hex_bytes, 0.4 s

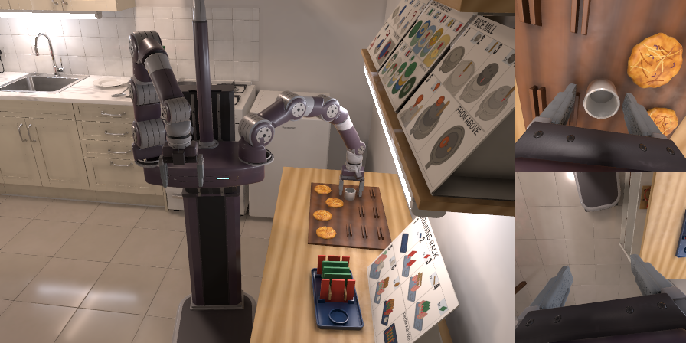R -221 609 1105, 0 100 0, 100 0 4, 94. L 419 958 1640, 0 100 0, -99 0 14, 76. Base. Camera 998, 0 46 89, 100 0 0

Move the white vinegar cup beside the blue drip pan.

8008008008008008000008018047F87FA803800836800800800
